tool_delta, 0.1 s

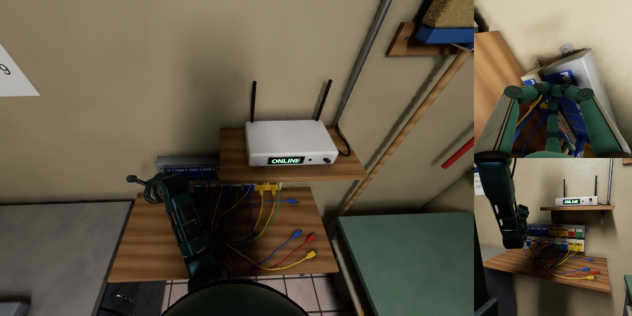R -261 607 464, -15 59 80, 81 -38 44, 8, tips 0 -15 152, 4 2 149, -15 9 152. Base. Camera 1678, 0 73 69, 100 0 0

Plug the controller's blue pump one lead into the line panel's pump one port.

R498499499499501500502t500500500i501500500m499501500 B500500500
